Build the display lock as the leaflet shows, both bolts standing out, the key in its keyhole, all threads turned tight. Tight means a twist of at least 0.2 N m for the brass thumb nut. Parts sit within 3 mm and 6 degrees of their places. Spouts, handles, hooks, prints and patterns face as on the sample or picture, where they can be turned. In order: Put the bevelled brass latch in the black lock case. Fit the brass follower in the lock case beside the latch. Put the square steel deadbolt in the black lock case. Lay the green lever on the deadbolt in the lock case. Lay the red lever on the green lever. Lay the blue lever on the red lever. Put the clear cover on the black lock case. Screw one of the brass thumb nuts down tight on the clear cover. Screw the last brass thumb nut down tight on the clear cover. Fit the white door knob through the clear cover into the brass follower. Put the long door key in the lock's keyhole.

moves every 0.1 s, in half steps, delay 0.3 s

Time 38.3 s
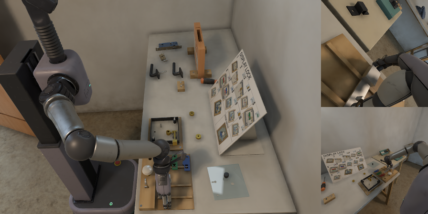C544 R485735369500600504499504400076t513495604i520584605m506584605r491534555e427648368

Rt500510501i500499501m499499500r500500499
Rt501519500i499495501m499496500r500500497
Rt501527498i499492500m499493499
Rt501523498i499489500m500490499
Ri500488500m500488499r500500498
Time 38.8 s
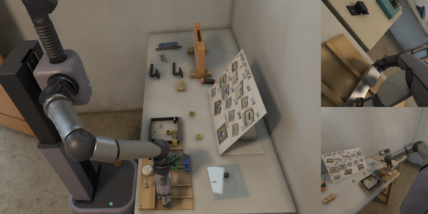C544 R485735369500600504498504400063t513501604i520577606m505577605r491534555e427648368

Rr500500498
Rr500500498
hold
Rt501522498r500501498
R500488502
R500468502
R498442510r500501498
R497416522
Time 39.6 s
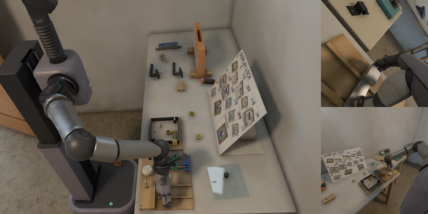C544 R485735369500600504498504400061t513504605i520577605m505578605r491535549e427648368

R494412550
R492426584
R488450616
R487470637500500500500e549484535
R487480647
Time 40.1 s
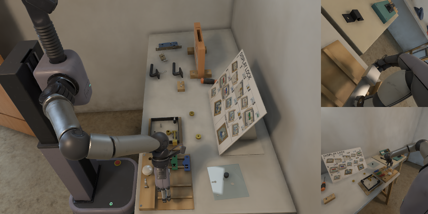C544 R485723373500600504498504400061t513504605i520577605m505578605r491536547e424643367

R484486649
R484486649
R484486649
R484486650500500498500
R484488649
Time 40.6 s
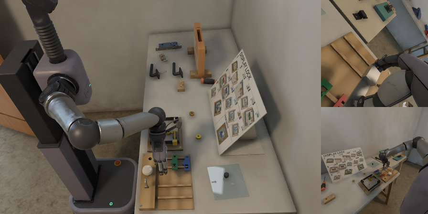C544 R482718399500600504498504400061t513504605i520577605m505578605r491536547e435640376

R485498638
R487518618
R491536588e544530564
R493548554
R495544528
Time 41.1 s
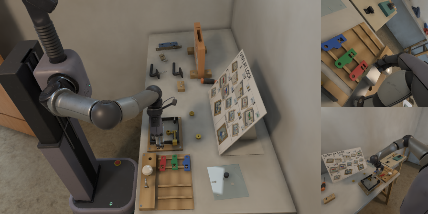C544 R480716427501600504499504400061t513504605i520577605m505578605r491536547e449638393

hold
R499512504
hold
hold
hold
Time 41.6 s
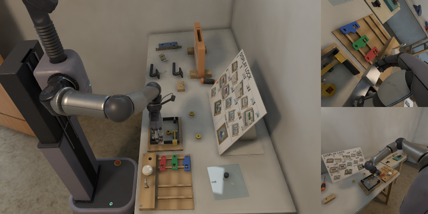C544 R479724436501600504498504400061t513504605i520577605m505578605r491536547e453643399

R498500501
R498504501500500502500
R498508501
R498510501
R500512502500500502500
R500512502
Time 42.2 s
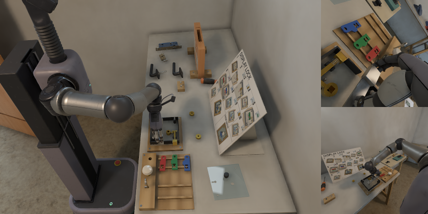C544 R479725436501600504498504400061t513504605i520577605m505578605r491536547e453644399

R500512502
R498512501
R498514501
R498518501
R500520502
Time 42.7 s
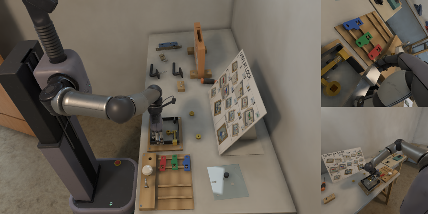C544 R479728436500600504498504400061t513504605i520577605m505578605r491536547e454645400

R500522502i498488500
R500518502
R498514501
hold
hold
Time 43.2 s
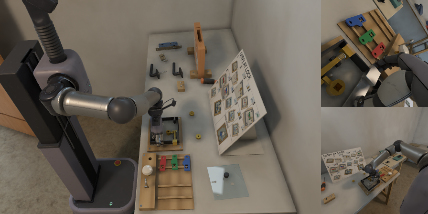C544 R479732436500600504498504400061t513504605i519577605m505577605r491536547e454648401

hold
hold
Rt500511500i500494501m501494500
Rt499500500i500499500m500499500
Rt500499500i500501500m500502500
Rt500498500i500503500m500503500
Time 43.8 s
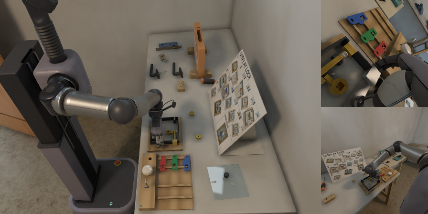C544 R479733436500600504498504400062t513503605i519578605m505577605r491536547e455648401

Rt500497500i500504500m500504500
Rt500497500
Rt500496500i500501500m500501500r500499502
Rt500498500r500499504
Rr500499504
Rr500499505
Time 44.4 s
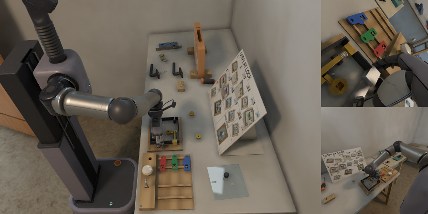C544 R479733436500600504498504400071t513498604i519582605m505582606r491536547e455648401

Rr500499504
hold
Ri501500500r500500502
hold
R500496502
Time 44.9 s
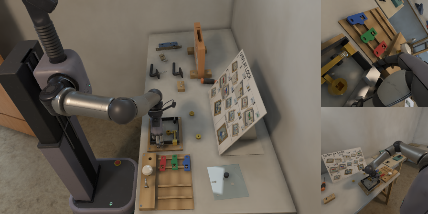C544 R479733436500600504498504400073t512497604i519582605m505582606r491534554e455648401

R500480502
R500460500
R505434489
R513420472t500496500i500504500m500504500
R529430441498500500500t500493499i500507499m500508500
R542450413496500501500
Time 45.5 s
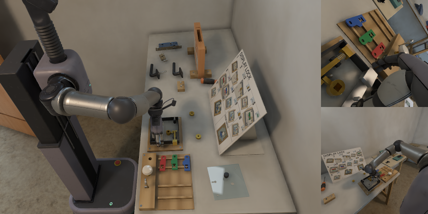C544 R479728436500600504498504400073t512497604i520582605m505582606r491534555e454645400

R553474392494500501500
R560492383494502501500
R555514392494502499500
R545534410494500499500
R529550439e497530487
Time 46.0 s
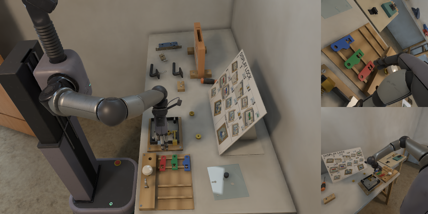C544 R487719420499600502498502400081t512490603i520589604m505590606r491534555e448640391

R516552467e505534497
R505538487
hold
R500506502
hold
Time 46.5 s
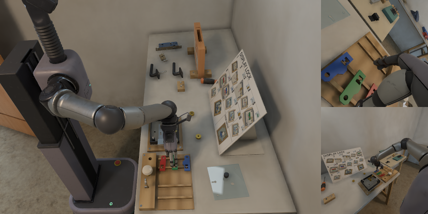C544 R494727407500600500498500400081t512490603i520589604m505590606r491534555e447644388

hold
hold
R498510501
R498522501
R498534501
R499538504
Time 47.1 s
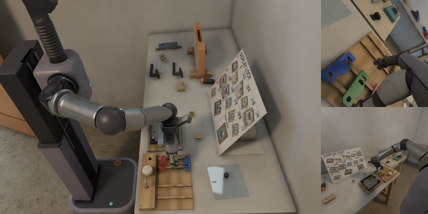C544 R494728407500600500498500400081t512490603i520589604m505590606r491534555e447645388

R499536504
R499532504
R500520502
hold
hold
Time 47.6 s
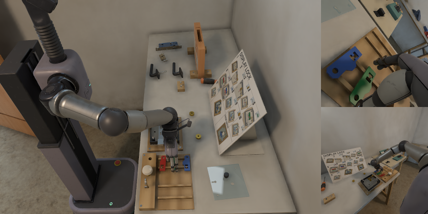C544 R494735407500600500498500400081t512490603i520589604m505590606r491534555e449649390

R498500501t500503501i500494501m500496500
Rt500511501i500487501m500488500
Rt500511501
Rt500504501i500496500m500495500
Rt501505501i499498500
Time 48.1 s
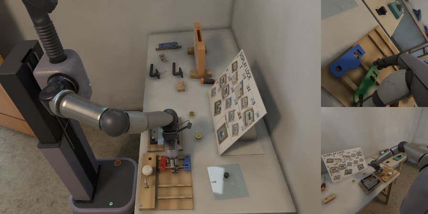C544 R494737407500600500498500400077t512494604i520582606m505585606r491534555e449650390

Rt501517502i499494501m500495500r500500498
Rt501527501i499488501m500490499
Rt501529500i499486501m500488499r500500497
Ri499484501m500486499
Rr500500498
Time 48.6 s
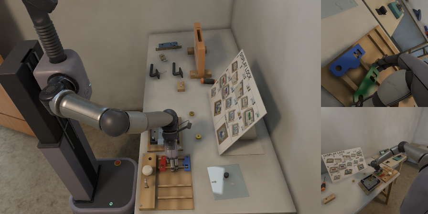C544 R493737407500600500498500400071t513497605i520580605m505581605r491534554e449650390

Rr500500498
Rt500528500r500500498
hold
Rr500501498
hold
R500486502
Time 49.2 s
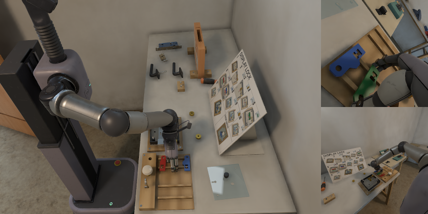C544 R494737407500600500498500400071t512497605i520580605m506580605r491534550e449650390

R500468502t502528500r500501498
R498442510
R490418522
R482412549
R472424582498502500500
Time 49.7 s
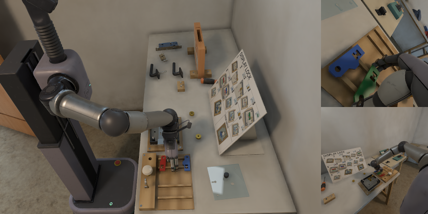C544 R494735407500600500498500400071t512497605i520580605m506580605r491535548e448648389

R463446610
R456464629
R454476637500502500500e536496573
R451480640e536504579
R454494631
